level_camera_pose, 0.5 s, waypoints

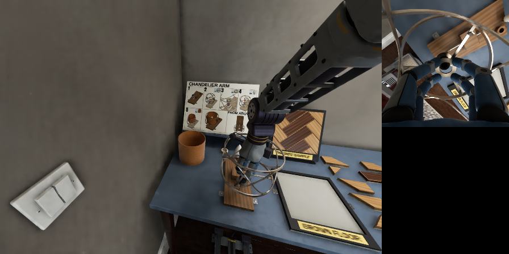R 209 421 361, 0 100 1, 67 0 74, 20, tips 20 -15 146, 18 21 146, -18 18 147, -18 -17 147. Base. Camera 590, 0 53 85, 100 0 0
R552605340500600501567500574020t500500500i500500500m500500500r500500500 B500500500

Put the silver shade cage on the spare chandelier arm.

R551606340500600501567500575005t499509497i500487495m500484494r500514494
